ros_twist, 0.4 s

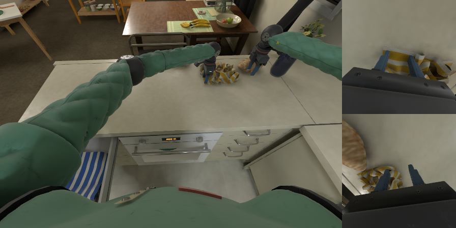R 832 -492 1031, 0 0 -100, -100 -2 0, 50. L 879 -240 926, 0 0 -100, 100 3 0, 50. Base. Head 0 55. Camera 132 -5 1579, 57 0 -82, 0 -100 0

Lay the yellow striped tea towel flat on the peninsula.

right_twist: {linear: {x: 0.000, y: 0.000, z: 0.000}, angular: {x: 0.00, y: 0.00, z: 0.00}}
right_gripper: {position: 0.050}
left_twist: {linear: {x: 0.002, y: 0.000, z: 0.000}, angular: {x: -0.02, y: 0.00, z: 0.02}}
left_gripper: {position: 0.043}
cmd_vel: {linear: {x: 0.000, y: 0.000}, angular: {z: 0.000}}
head: {pan: 0.00, tilt: 0.00}
